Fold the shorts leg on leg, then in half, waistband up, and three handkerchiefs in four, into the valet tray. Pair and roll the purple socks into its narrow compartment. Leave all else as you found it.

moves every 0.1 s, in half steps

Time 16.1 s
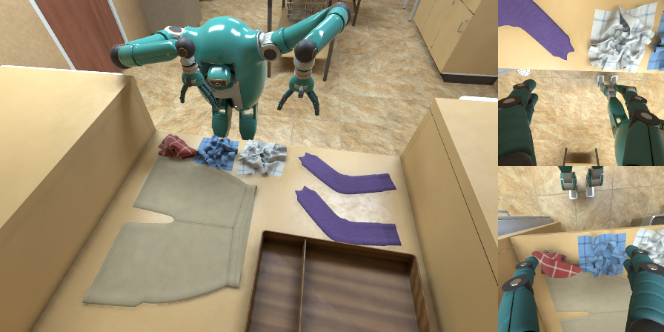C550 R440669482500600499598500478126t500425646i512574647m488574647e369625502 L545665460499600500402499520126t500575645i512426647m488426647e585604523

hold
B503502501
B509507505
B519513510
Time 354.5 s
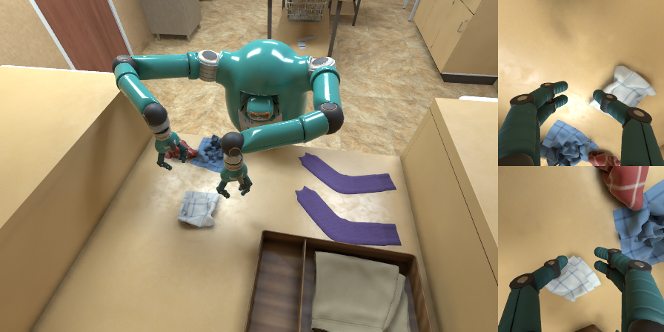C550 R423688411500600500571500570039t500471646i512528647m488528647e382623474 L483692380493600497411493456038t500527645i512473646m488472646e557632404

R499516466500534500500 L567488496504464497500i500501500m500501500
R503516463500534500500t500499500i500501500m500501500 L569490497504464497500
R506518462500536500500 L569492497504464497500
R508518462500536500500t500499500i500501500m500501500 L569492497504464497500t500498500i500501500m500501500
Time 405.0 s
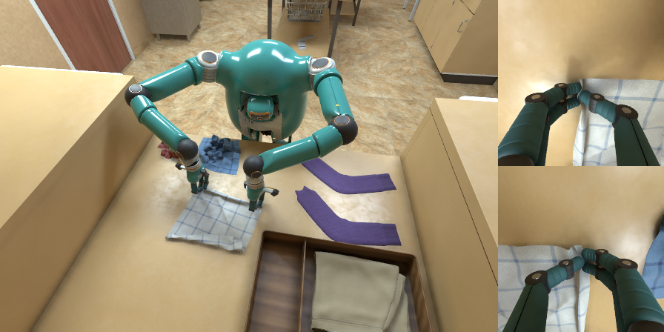C550 R444718403501600502532498595000t500495640i512509644m488508643e393640453 L500718383501600503463503407000t500506641i512493643m488493643e570643402

R500508500t500503500i500495499m500496499 L501510498503500499500i500506499
Rt500509496i500491496m500491497 Lt500489495i500510496m500510496
R500508500t500511495i500488496m500489496 L501508498t500488494i500511496m500511496
R500506500t500512494i500488495m500488495 Lt500488494
R500506500503500499500i500488495 L501508498501500498500t500488494
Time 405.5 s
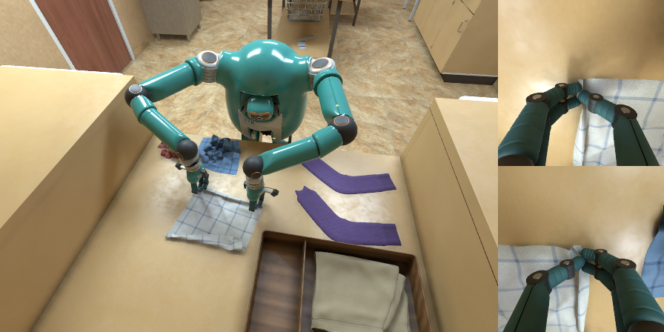C550 R444717403501600502532497595000t500496641i512508644m488507644e393641453 L500718383501600504463504407000t500505641i512493644m488493644e570643402

Rt500512494i500487495m500488495 Li500512495m500511495
L501506498t500487494
hold
R498508499t500513493i500487494m500487494 L501508498
Lt500487493m500512495
Li500513495
hold
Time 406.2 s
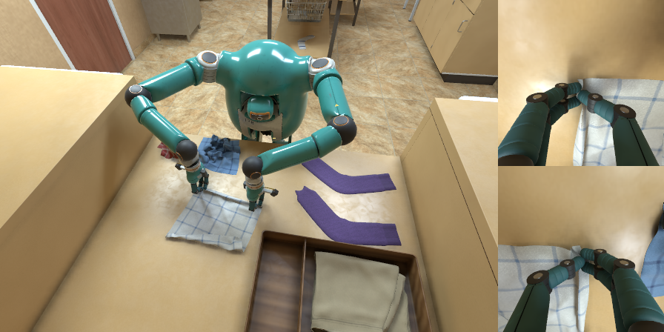C550 R444717403502600503532496595000t500497641i512507645m488507644e393641453 L500718383502600504463504407000t500504641i512493644m488494644e569643402

hold
R500484496499498502500 L498484499499496502500
R502458492496498503500 L497458496495494502500
R500438487492498503500 L496438494492492503500t500486493i500513494
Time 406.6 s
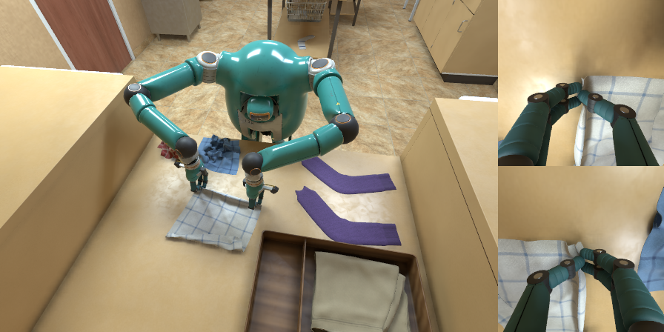C550 R444712401500600501531499595000t500497641i512506644m488507644e393639453 L500712382501600501466501406000t500505641i512493645m488494644e570641402

R498434486492496503500 L496434494491494504500m500512495
R497436480492496503500 L495434488491496504500
R496434473489498504500 L495432479489496504500t500486492i500514494m500513494
R493432470489498504500 L493432474489496504500t500485492
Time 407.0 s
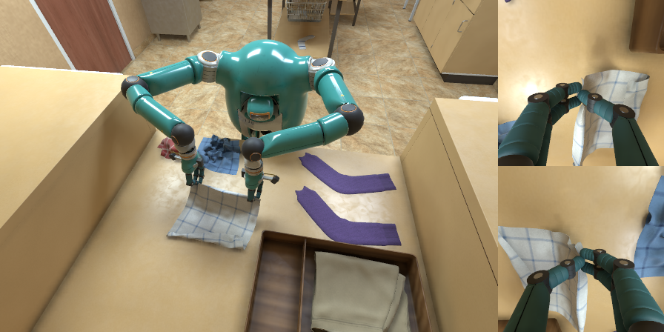C550 R443697396498600493529507595000t500497641i512506644m488507644e393632454 L499697379498600494469493405000t500504642i512493645m488494645e572633403

R492430467489498504500e510462498 L492430471489496504500
R493428465489498504500 L492428471489496504500
R492428467489498504500 L494426472489496504500i500515493m500513494
R493428470489496504500 L495428475487496503500
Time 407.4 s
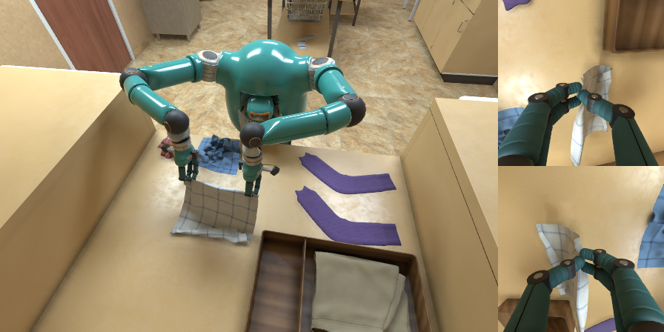C550 R442683390496599487528514595000t500497641i512506644m488507644e395625454 L497683374495599487472486405000t500504642i512493645m488494645e572625404

R494426472487496504500 L495426479487496503500
R495426475484496505500 L495426484485496503500
R494426477484496505500 L495426484485496503500
R493428478485496503500e504468509 L496428487485496503500
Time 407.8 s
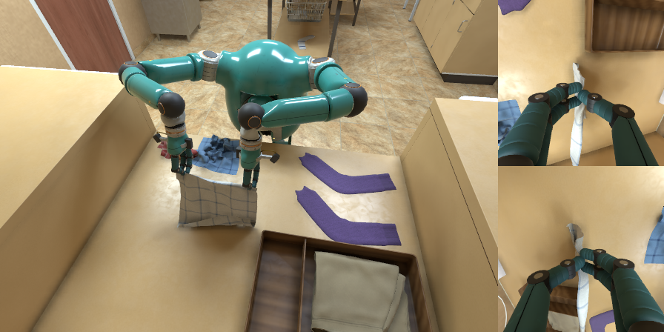C550 R440665383493596474524526594000t500497641i512506644m488507644e396619455 L496665369494597475476474407000t500504642i512493645m488494645e571617406

R492430480485496503500 L495428488485496503500
R493434483485496503500 L496432491487496504500
R495434484487496503500 L496434491487496504500
R497438485487496503500 L497438492487496503500
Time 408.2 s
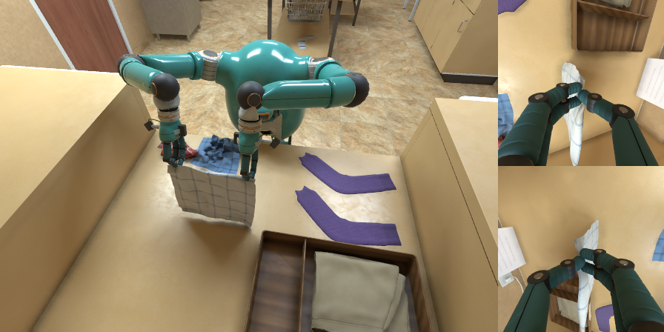C550 R439650379492593465520536591000t500497641i512506644m488507644e397613456 L495650366492593464479464409000t500504642i512493645m488494645e571610409

R497446487489496504500 L496446494487496503500
R496468494492498503500 L497468496
R499490497497500501500
hold
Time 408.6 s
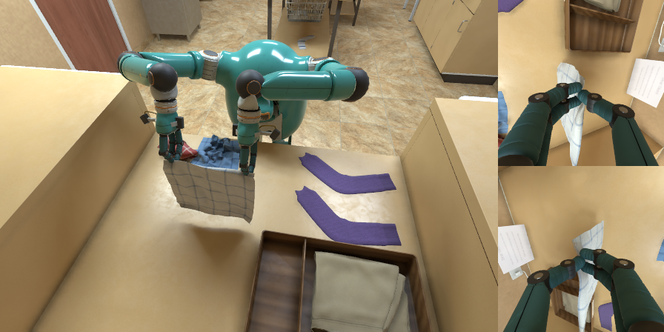C550 R438644378491591460519541589000t500497641i512506644m488507644e398611457 L495644366491591460481460411000t500504642i512493645m488494645e570607410

hold
R500500500
hold
hold
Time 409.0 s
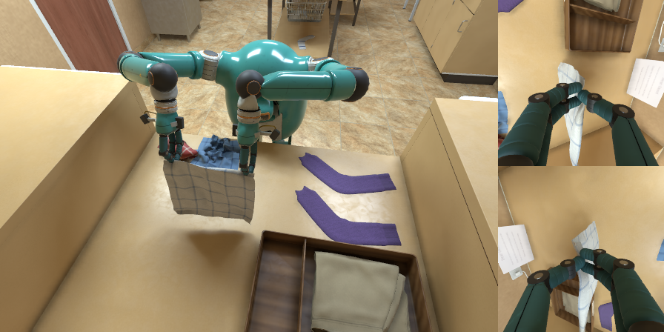C550 R438644378491591460519541589000t500497641i512506644m488507644e398611457 L495644366491591460481459411000t500504642i512493645m488494645e570607410

hold
hold
L500500500
hold
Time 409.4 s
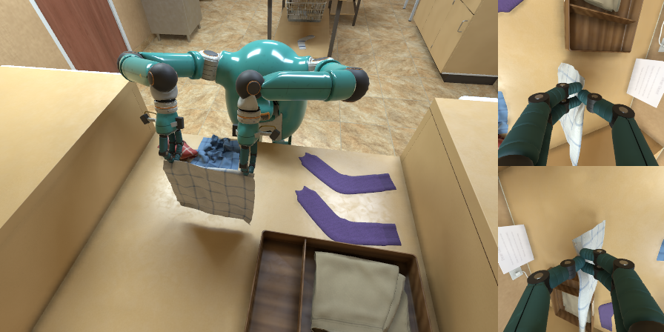C550 R438644378491591460519541589000t500497641i512506644m488507644e398611457 L495644366491591460481460411000t500504642i512493645m488494645e570607410

hold
hold
hold
hold
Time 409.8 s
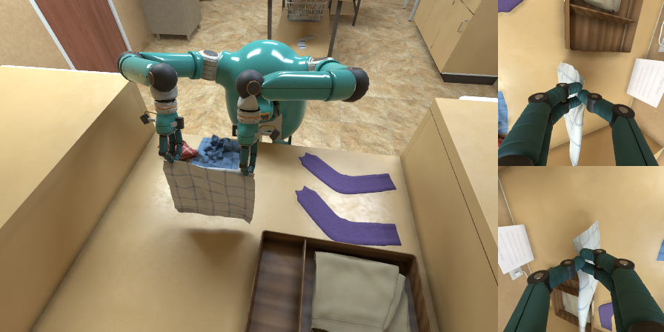C550 R438644378491591460519541589000t500497641i512506644m488507644e398611457 L495644366491591460481460411000t500504642i512493645m488494645e570607410

hold
hold
hold
hold
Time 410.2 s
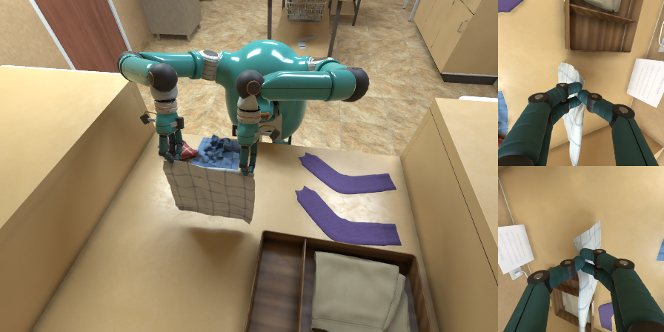C550 R438644378491591460519541589000t500497641i512506644m488507644e398611457 L495644366491591460481460411000t500504642i512493645m488494645e570607410

hold
hold
hold
R500516504503500499500 L500516504503500499500
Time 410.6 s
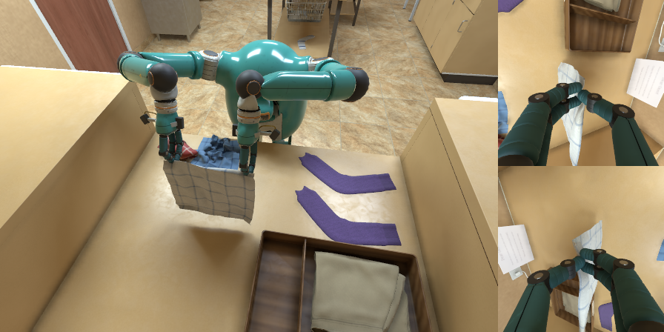C550 R438644378491591461519540590000t500497641i512506644m488507644e398611457 L495645366491591461481460411000t500504642i512493645m488494645e570607410

R500532509 L500532509e505504498
R499540511503500499500 L501540512504500500500
R500538513505500498500 L503536515504500500500
R503538520507500499500e492504507 L506538519505500498500
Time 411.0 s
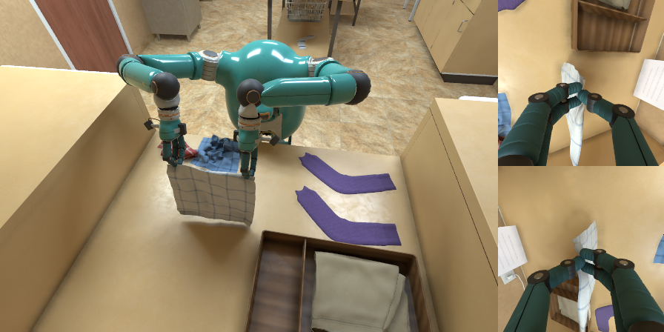C550 R438653381492593464519537591000t500497641i512506644m488507644e396614457 L495653369492593463481463409000t500504642i512493645m488494645e572609409

R506536523507500499500e491504509 L505538521507500499500
R504534527505500498500 L505536525507500499500
R504536531508500497500 L506534532508500497500
R507536535510500498500 L507536535510500498500
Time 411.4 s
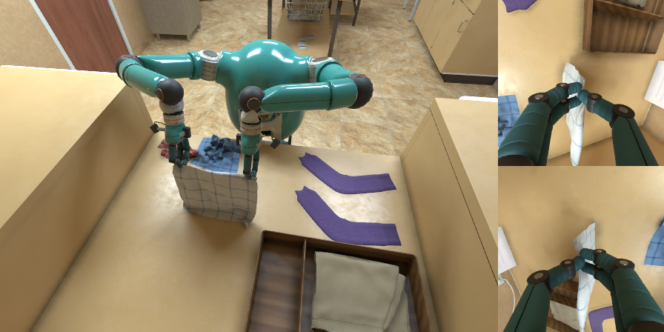C550 R440661387493595468519532593000t500497641i512506644m488507644e394616459 L497661375493595469480468407000t500504642i512493645m488494645e574611408

R508534538510500498500 L506534537510500498500
R508536538510500498500 L508536538508500497500
R506536537508500497500 L509536536508500497500
R507534535508500497500 L507534535510500498500
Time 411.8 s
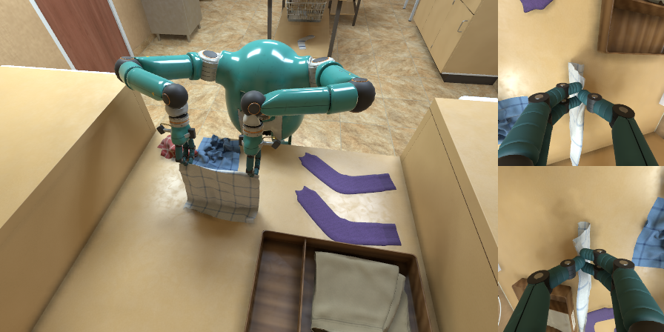C550 R441668395495596474520526594000t500497641i512506644m488507644e391618461 L498668383495597475480474406000t500504642i512493645m488494645e576614408

R508534533510500498500 L507534535510500498500
R508534533510500498500 L508536533510500498500
R507534535510500498500 L508534533510500498500
R505534534510500498500 L506532532510500498500
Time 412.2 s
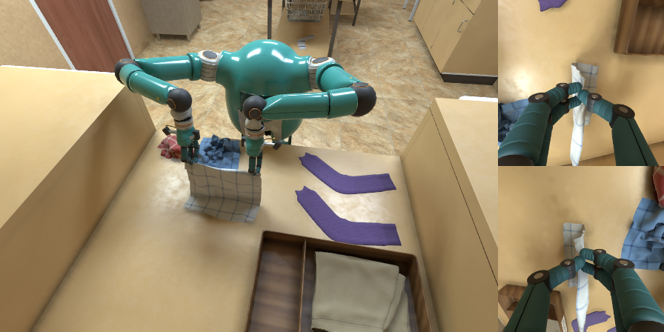C550 R443676403496598481520519596000t500497641i512506644m488507644e389620463 L500676390496598481480481404000t500504642i512493645m488494645e577617407

R506532532510500498500 L506532532510500498500
R507530530510500498500e496504504 L504532531510500498500
R505530530510500498500e496502504 L505530530508500497500
R506526528508500497500t500513493 L506528528507500499500
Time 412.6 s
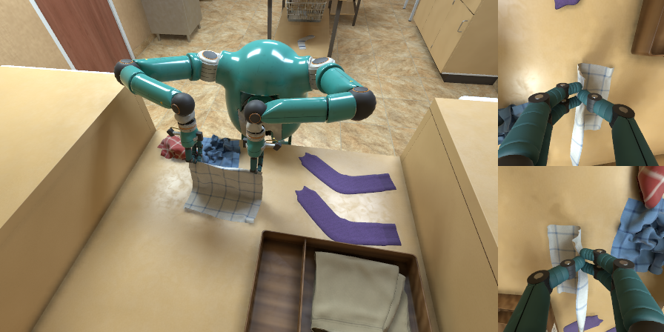C550 R444682409497599488520512597000t500497641i512506644m488506644e388622464 L501682397497599488479487403000t500504642i512494645m488494645e578620406

R505526525508500497500 L505526525507500499500
R504512513 L503512515
Lm500514493
R500500500i500487494
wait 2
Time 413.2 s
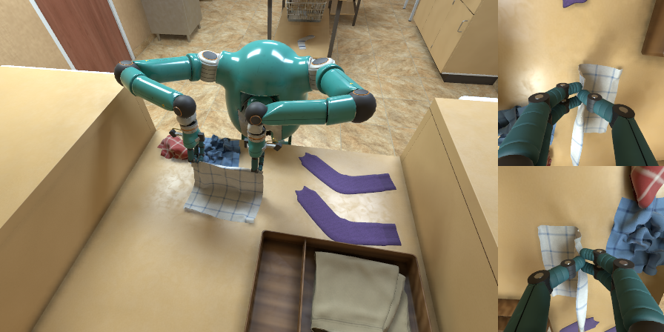C550 R445685412498600490520510597000t500497641i512506645m488507644e388623464 L502685400497599490479490403000t500504642i512494645m488494645e578622405

Rm500487494
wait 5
R501512507 L499510506
R500522513 L499522511
R499528511498500499500 L499528511
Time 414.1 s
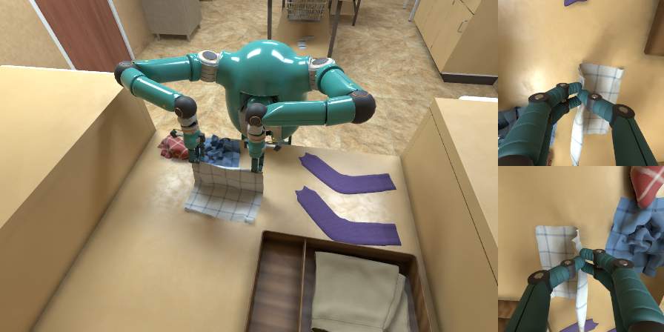C550 R445687413498600490520510597000t500497641i512506645m488506644e387624464 L502687401498599490479490403000t500504642i512494645m488494645e578623405

R497526505 L497526505
R497526496497502501500 L495526497
R496526489 L495526488498500499500
R494526481497500501500 L494526481
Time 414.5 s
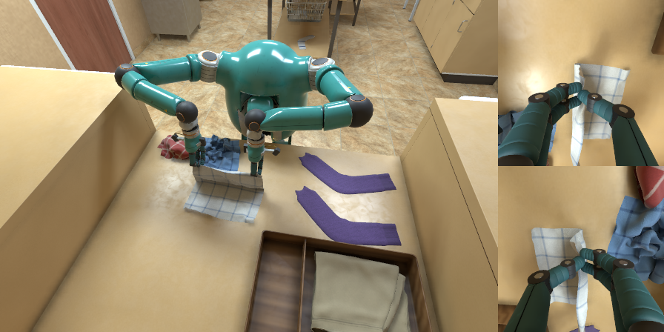C550 R444693413498599489521511597000t500497641i512506645m488506644e387627464 L501693401498599490479489403000t500504642i512494645m488494645e577626404

R492524476 L492524476497500501500
R489526472 L490524470
R491526469497500501500 L492526467497500501500e490510497
R490526466 L490526466
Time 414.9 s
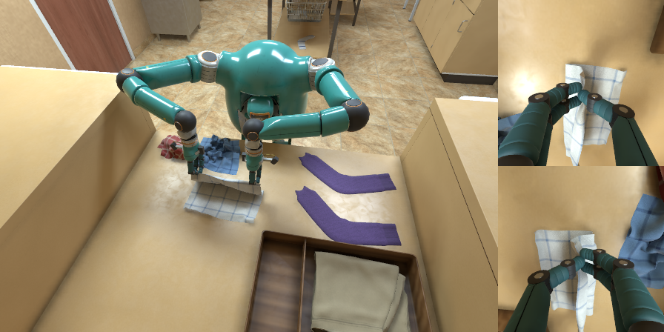C550 R442698407497599487521513597000t500497641i512506645m488506644e387630462 L499698395498599488480488403000t500504642i512494645m488494645e575629403

R489524468 L489524468497500501500
R490524470498500499500 L490526470
R491526473 L492526471
R492526476 L491526473
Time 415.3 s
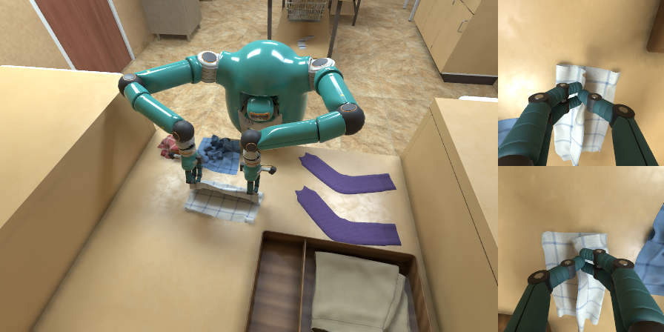C550 R440704401497599487521514597000t500497641i512506645m488506644e389633459 L497704388497599487480487403000t500504642i512494645m488494645e572633403

R492524476 L492526476
R490524475 L492524476
R492524476e508508488 L492524476
R493524478e510506489 L491524478
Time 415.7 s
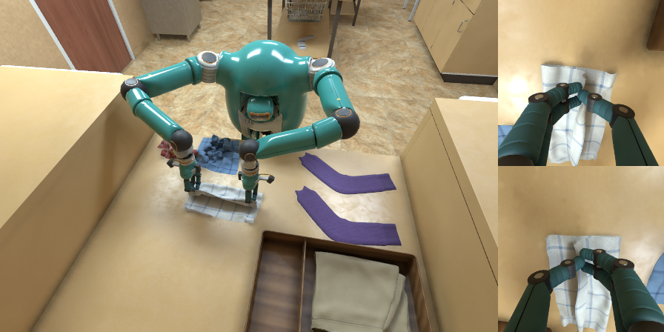C550 R439709395497599487521514597000t500497641i512506645m488506644e390636457 L495709383497599487480487403000t500504642i512494645m488494645e569636402

R493520478 L493522478
R492520480 L492520480
R493520483 L495520484
R496512489497500501500 L496510489
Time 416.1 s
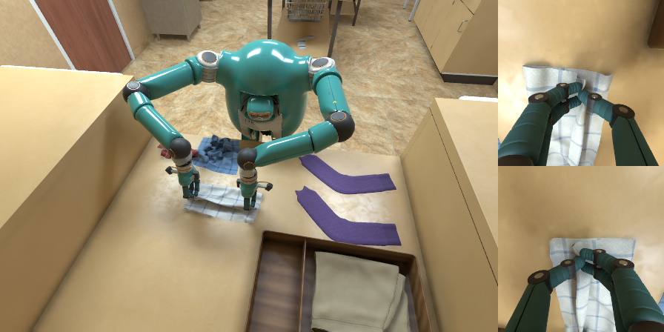C550 R437713391497599487521514597000t500497641i512506645m488506644e392638455 L494714379497599487480487403000t500504642i512494645m488494645e567639402

hold
R500500500
hold
hold
hold
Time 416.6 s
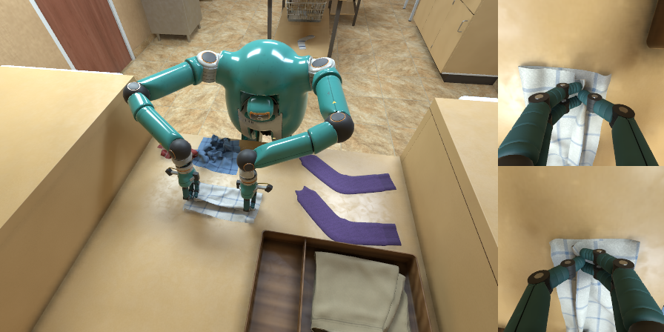C550 R437714391497599485521515597000t500497641i512506645m488506644e392639455 L493714378497599487480487403000t500504642i512494645m488494645e567640402

R499500493m500487494 L499500493m500513494
R498500486t500507496i500492496m500492496 L497502485t500491495i500510495m500508496
R497500480t500493502i500504500m500504501 L495502479t500505501i500496500m500495500
R494498477t500488504i500507502m500507502 L494500477t500510503i500494501m500493501
